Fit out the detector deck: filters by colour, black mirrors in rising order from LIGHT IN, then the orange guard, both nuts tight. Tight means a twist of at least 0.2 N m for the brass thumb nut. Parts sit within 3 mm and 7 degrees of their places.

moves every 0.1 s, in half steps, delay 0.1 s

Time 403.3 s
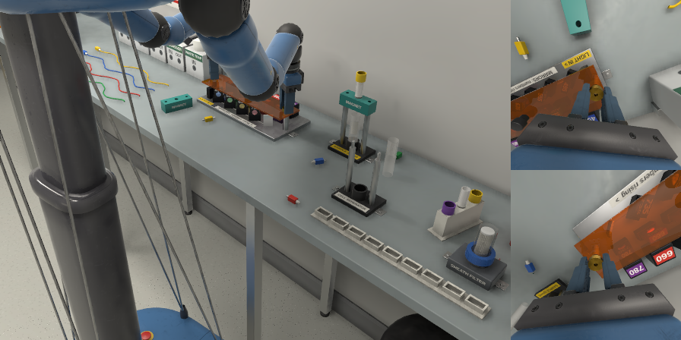C535 R523688609500600500486500599026e500628533 L463688671500600500503500600024e428622600

R500500500500602500500 L501500503500604500500
R500500500500602500500 L501500503500604500500
R500500500501604498500 L501500503500604500500
R500500500501604498500 L501500503500602500500
R500500500502604501500 L501500503500604500500
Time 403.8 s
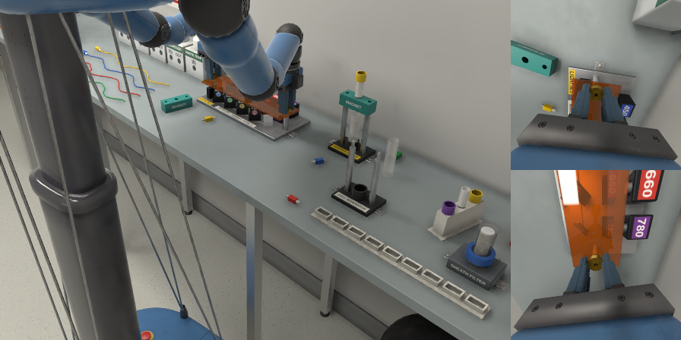C535 R522688609500600500575500566026e500628533 L463688671500600500585500552024e428622600

R500500500502604501500 L501500503500604500500
R500500500500596500500 L501500503500596500500
R500500500500560500500 L501500503500560500500
hold
hold
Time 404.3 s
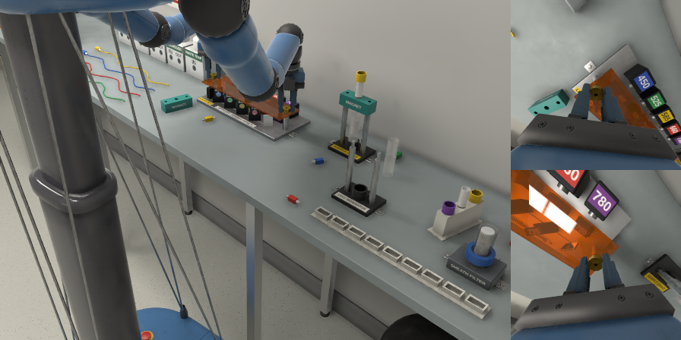C535 R522688609500600500600500506026e500629532 L463688671500600500599500488024e428622600

L501500503500500500500
hold
L500500500
hold
hold
hold
L500500500500500500500
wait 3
R502500501500502500510 L500500500500500500512
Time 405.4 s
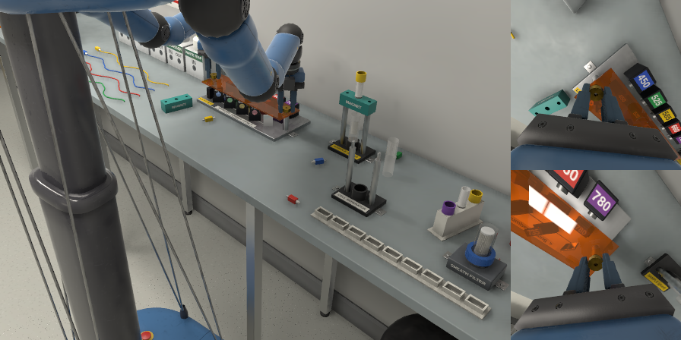C535 R522688609500600500600500506026e500629532 L463688671500600500599500488024e428622600

hold
hold
hold
hold
R498500499500488500500 L500500500500488500500
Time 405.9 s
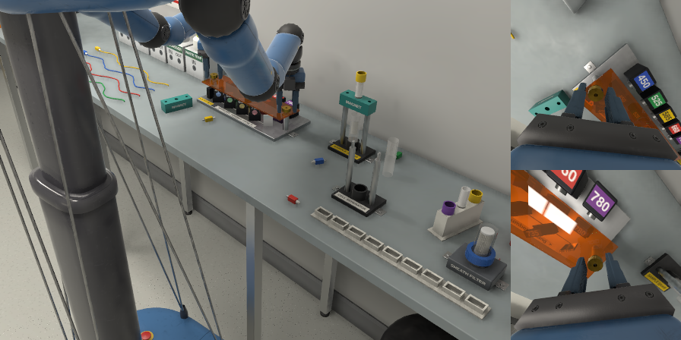C535 R523688609500600500600500505036e500629532 L463688671500600500599500488036e428622600

R498500499500472500500 L500500500500472500500
R498500499500448500500 L500500500500446500500
R500500500500420500500 L500500500500416500500
R500500500500404500500 L500500500500398500500
R500498500500400500500 L500498500500394500500
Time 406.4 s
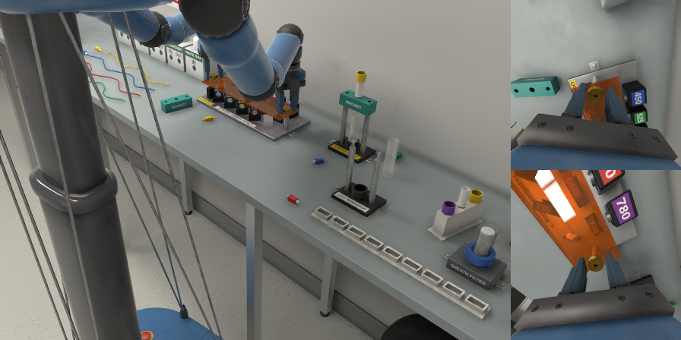C535 R523689609500600500585500552036e500628532 L463689671500600500592500538036e428621600

R500498500500400500500 L500498500500394500500
R500500500500400500500 L500500500500392500500
R501500498500400500500 L500500500500392500500
R501498498500398500500 L500498500500392500500
R498500499500398500500 L500498500500392500500
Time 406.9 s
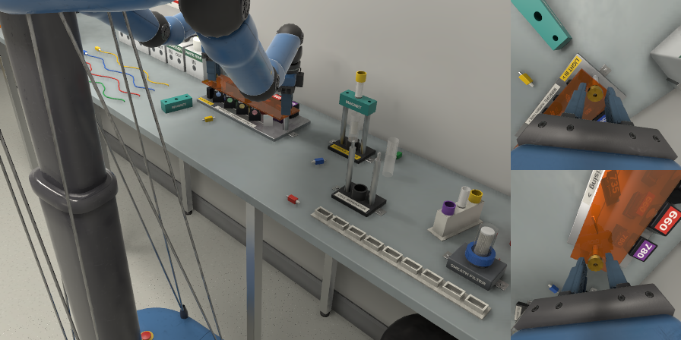C535 R523689609500600500496500600036e500628532 L463688671500600500504500600036e428621600

R498500499500400500500 L498500499500394500500
R500500500500400500500 L498500499500394500500
R500498500500400500500 L500500500500392500500
R500498500500400500500 L501498498500392500500
R500500500500400500500 L501498498500394500500
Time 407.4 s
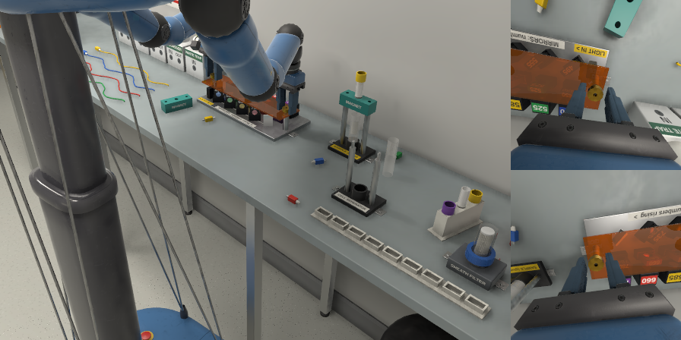C535 R523689609500600500416500554036e500629532 L463688671500600500417500555036e428622600

R500500500500400500500 L500500500500394500500
R498498499500400500500 L500500500500394500500
R498498499500398500500 L500498500500392500500
R501500498498398499500 L498498499500392500500
R501500498498400499500 L498500499500394500500
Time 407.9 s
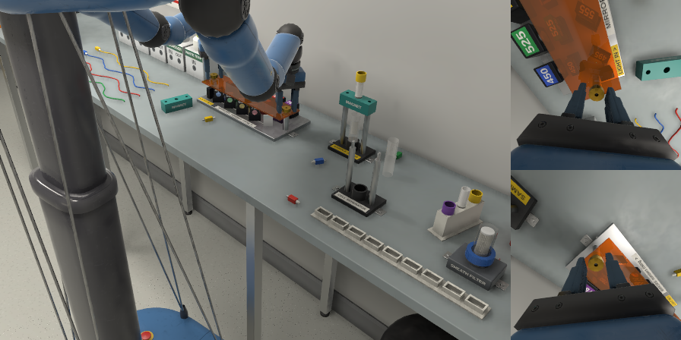C535 R522689609500600500405500470036e500629532 L463688671500600500406500467036e428621600

R500500500500400500500 L500500500500394500500
R500500500500400500500 L500498500500392500500
R500500500500400500500 L501498498500392500500
R498498499500400500500 L501500498500394500500
R498498499500400500500 L500500500500394500500
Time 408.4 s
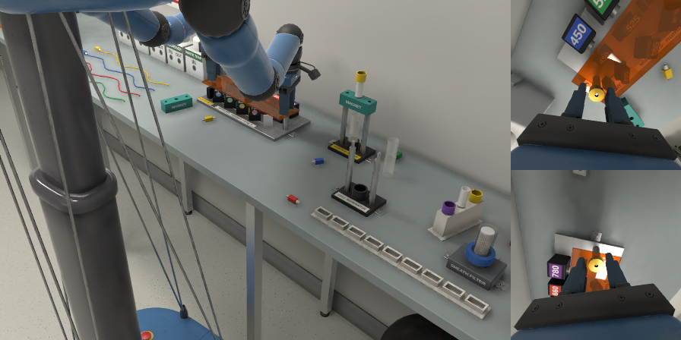C535 R523689609500600500479500402036e500628533 L463689671500600500490500401036e428621600

R500500500500398500500 L500498500501392498500
R500500500500398500500 L500498500500392500500
R500498500500426500500 L498500499500422500500
R500498500500468500500 L500500500500466500500
L498500499500492500500
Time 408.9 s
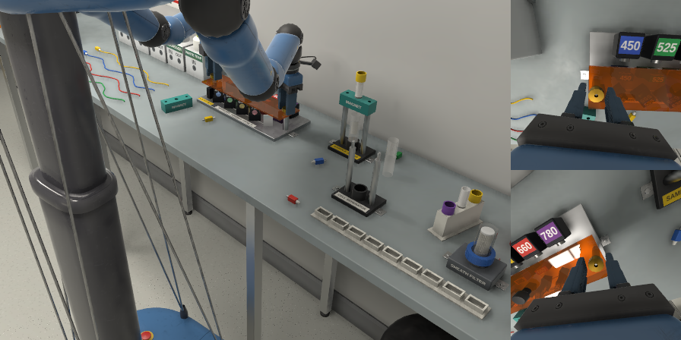C535 R523689609500600500550500413036e500628533 L463689671500600500562500421036e428621600

R501500498500500500464 L500498500500500500464
hold
hold
hold
hold
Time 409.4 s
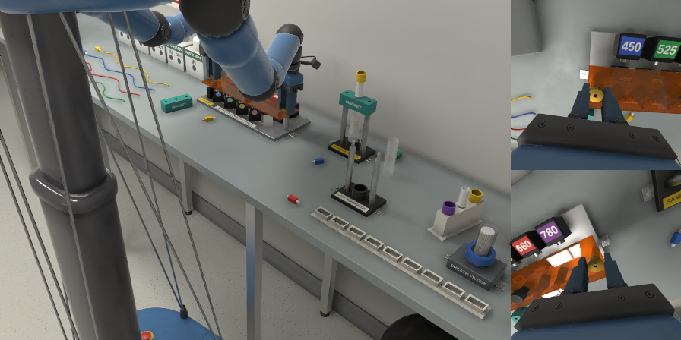C535 R523689609500600500550500413025e500628533 L463689671500600499562499421025e428621600

hold
hold
R498500499500526500500 L500500500502526501500
R498500499500566500500 L500500500502570501500
R498500499500590500500 L499500502500596500500
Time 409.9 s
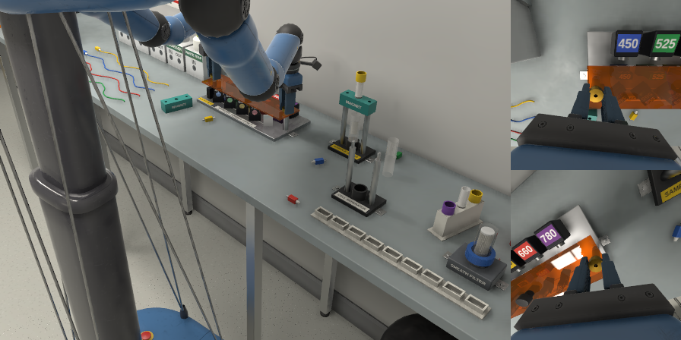C535 R523689609500600500528500404024e500628533 L463689671500600500540500409024e428621600

R498500499500596500500 L499500502500602500500
R500500500500596500500 L499500502501602498500
R500500500500596500500 L499498502501602498500
R500500500501596498500 L499498502500602500500
R500498500501596498500 L499498502500602500500
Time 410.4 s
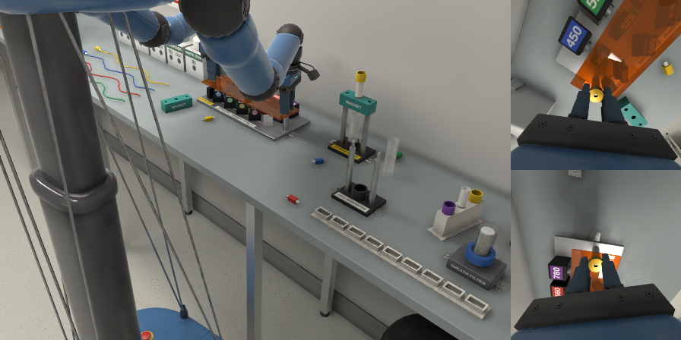C535 R523689609500600500448500415024e500628533 L463689671500600499455499411024e428621600

R500498500500596500500 L499498502501602498500
R500498500500598500500 L498498503501602498500
R500498500501596498500 L498498503500602500500
R499498502501596498500 L500498504500602500500
R502498501501596498500 L500498504501604498500
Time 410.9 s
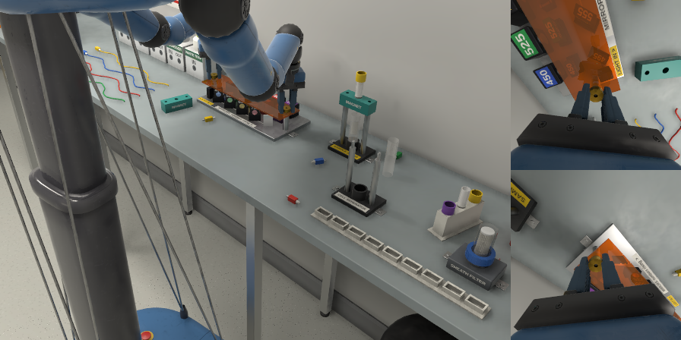C535 R522689609500600500401500490024e500629532 L463689671500600499401500487024e428622600

R502498501501596498500 L500498504501604498500
R502498501501596498500 L501498503501602498500
R502498501501598498500 L501498503501602498500
R502498501501598498500 L501498503501602498500
R502498501501596498500 L501498503501602498500
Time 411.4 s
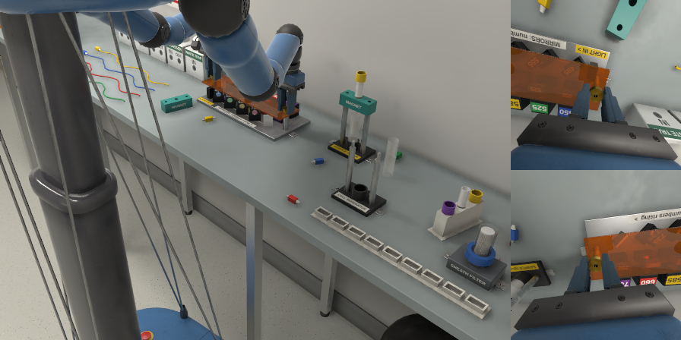C535 R522689609500600500432500574024e500629532 L463689671500600500435500576024e428622600

R502498501501596498500 L502498504500602500500
R502498501501596498500 L502498504500602500500
R502498501501596498500 L502498501501602498500
R503498499501596498500 L502498501501604498500
R503498499501596498500 L502498501498602499500
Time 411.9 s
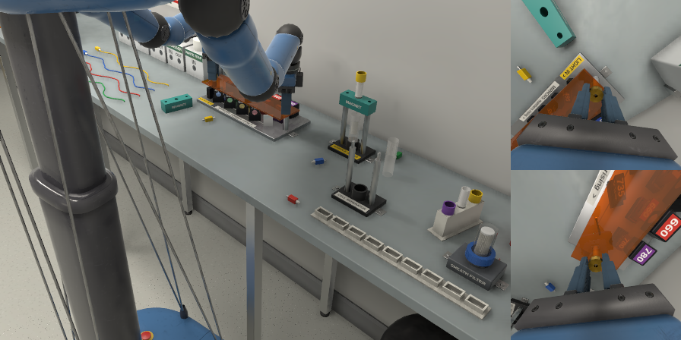C535 R522689609500600500518500598024e500629532 L463689671500600500526500597024e428622600

R503498499500598500500 L502498501498602499500
R503498499500598500500 L502498501500604500500
R503498499499596497500 L502498501500602500500
R503498499500596500500 L502498501500602500500
R501498498500596500500 L500498500500602500500
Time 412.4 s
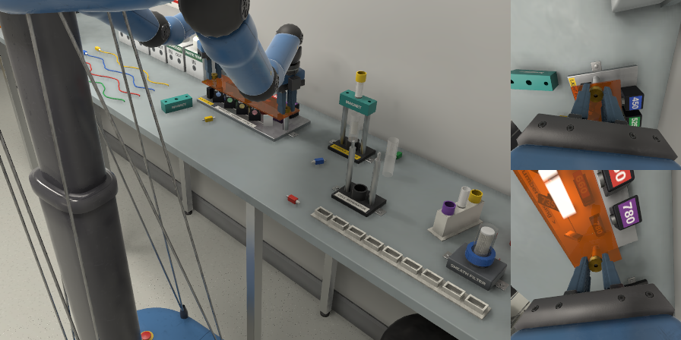C535 R522689609500600500593500537024e500628532 L463689671500600500597500522024e428621600

R501498498500572500500 L500498500500576500500
R501498498500532500500 L500498500500532500500
L500498500500508500500
hold
R501498498498498499512 L500498500500500500512
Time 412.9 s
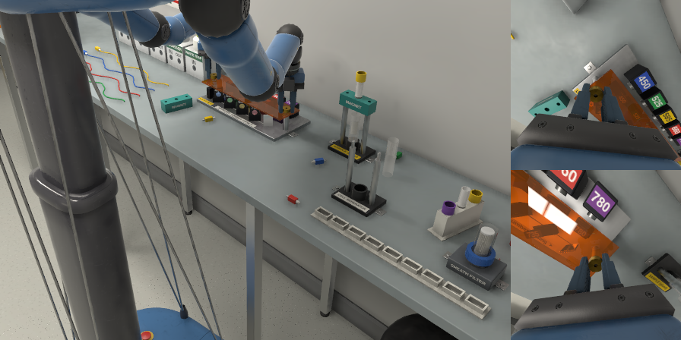C535 R522689609500600500600500504024e500629532 L463689671500600500599500488024e428621600

hold
hold
hold
hold
hold
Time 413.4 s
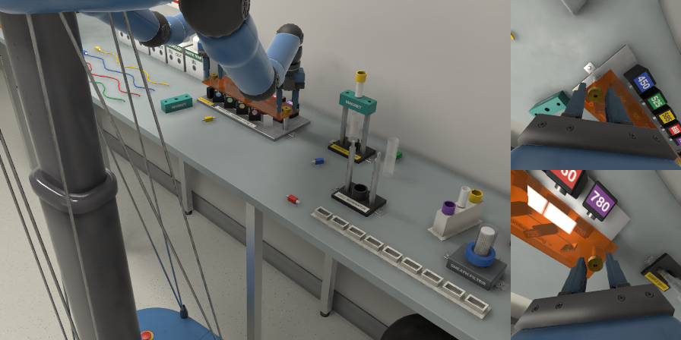C535 R523689609500600500600500505036e500628533 L463689671500600500599500488036e428621600

hold
R498500499500490500500 L501500498500488500500
R500500500500474500500 L501500498500472500500
R501500498500446500500 L500500500500446500500
R501500498500414500500 L500500500500416500500
R498500499500398500500 L498500499500398500500
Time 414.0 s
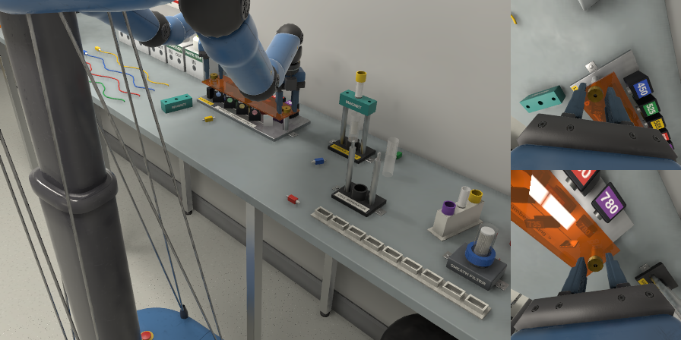C535 R523689609500600500593500536036e500628533 L463689671500600500598500520036e428621600

R498500499500394500500 L498498499500394500500
R500500500500392500500 L500498500500392500500
R500498500500392500500 L501500498500392500500
R500498500500394500500 L501500498500394500500
R500500500500394500500 L500498500500394500500
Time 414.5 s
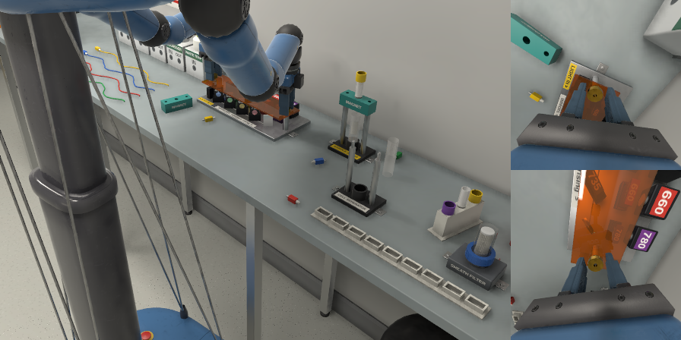C535 R523689609500600500528500596036e500629532 L463689671500600500544500590036e428621600

R500500500500392500500 L500498500500392500500
R499498497498392499500 L498500499500392500500
R499498497498392499500 L498500499500392500500
R500500500499392502500 L500498500500392500500
R500500500499394502500 L500498500500394500500
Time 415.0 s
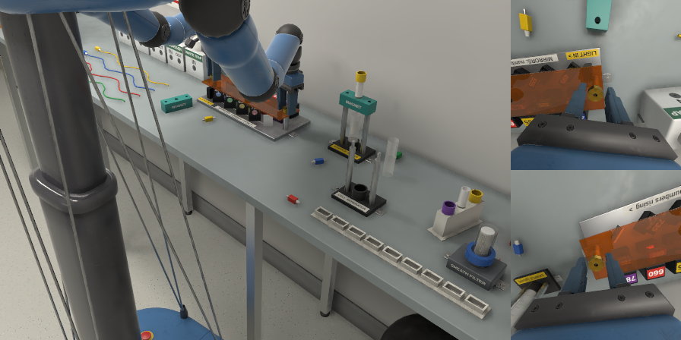C535 R522689609500600500425500566036e500629532 L463689671500600500437500578036e428621600

R500498500500394500500 L501500498500394500500
R500500500500392500500 L501500498500394500500
R500500500500392500500 L500500500500392500500
R500498500500394500500 L500498500500392500500
R498498499500394500500 L498498499500392500500
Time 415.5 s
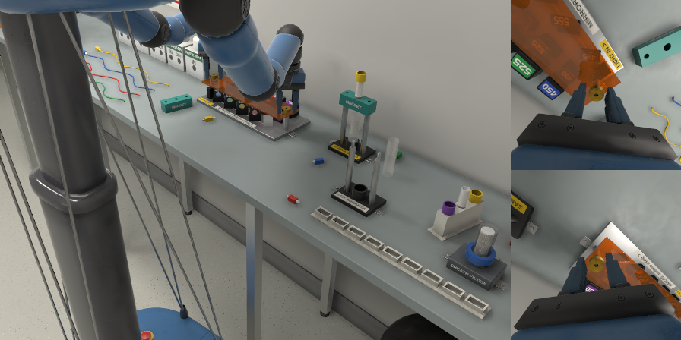C535 R523689609500600500402500480036e500628533 L463689671500600500400500497036e428621600

R498500499500392500500 L498500499500394500500
R500500500500392500500 L500500500500394500500
R500498500500394500500 L500498500500392500500
R500498500501394498500 L500498500500392500500
R501500498501392498500 L500500500500394500500
